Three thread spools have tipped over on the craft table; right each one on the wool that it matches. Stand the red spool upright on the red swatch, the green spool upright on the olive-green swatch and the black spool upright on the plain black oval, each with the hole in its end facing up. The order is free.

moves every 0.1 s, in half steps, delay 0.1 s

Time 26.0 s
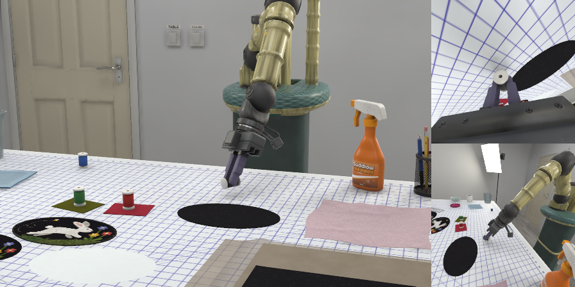C513 R503612607468586460551480416016e538504681

R499482479486518470500
R500484478486518470500
R499488475487518469500
R499490475489518468500
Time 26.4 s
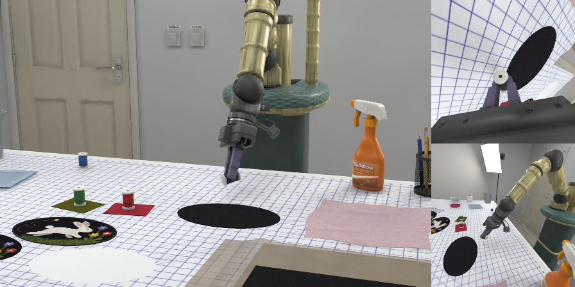C513 R503609602482587455531462413016e524501682

R497492474489518468500
R499492475489518468500
R500492473491518469500
R498494472491518469500
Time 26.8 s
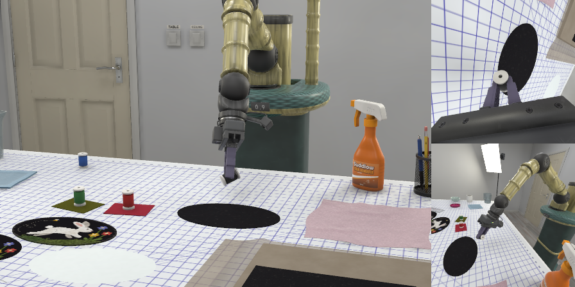C513 R502607596496587450508450414016e509504684

R497496474492518467500
R499494475494518468500
R500494473494518468500
R500496473495518466500
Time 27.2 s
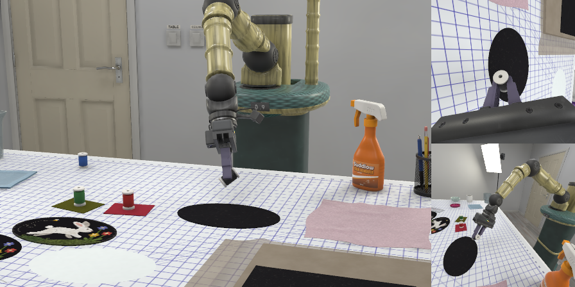C513 R502606590510583445483447417016e496510685

R497498474497518467500
R496498473497516467500e463540502
R498500472497516467500e465544503
R500500473499516466500
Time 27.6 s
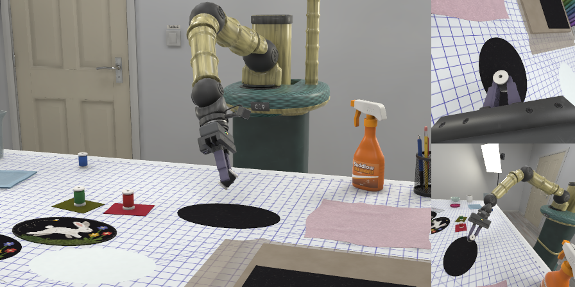C513 R502606584523578441460453422016e487520685

R500500473499516466500
R497502474499514466500
R499504475500514464500
R497504474502514465500
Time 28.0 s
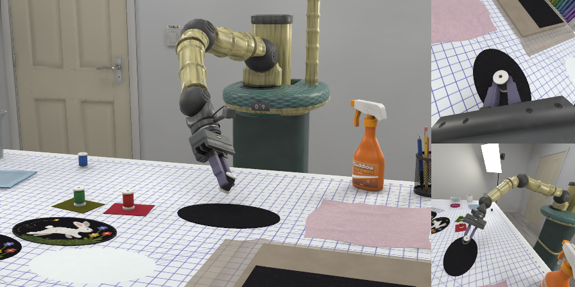C513 R502607578536570438440467427016e482532685

R499508475502514465500
R499514479504514466500
R499520488504512466500
R501520494503510468500
